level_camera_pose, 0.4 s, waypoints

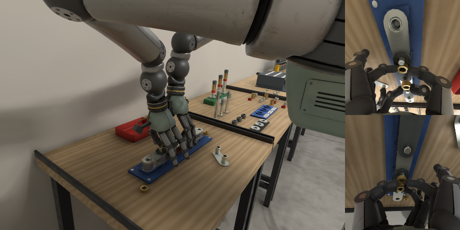R 18 343 672, -2 98 -20, 91 -7 -41, 14, tips 0 -18 130, 23 74 146, 0 14 132, -23 74 147. L -4 366 638, 18 98 8, -64 5 76, 16, tips 0 18 126, 23 -78 145, 0 -16 129, -23 -78 145. Base. Camera 415, 2 36 93, 100 -6 0
R504586418498598480591493459014t500500500i500500500m500500500r500500500 L499592410518598508436505576016t500500500i500500500m500500500r500500500 B500500500

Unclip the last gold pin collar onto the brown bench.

R512585421500598479590491458000t500509495i500502500m500486492r500502499 L501586408519598506436508576000t500489495i500502501m500521489r500502501
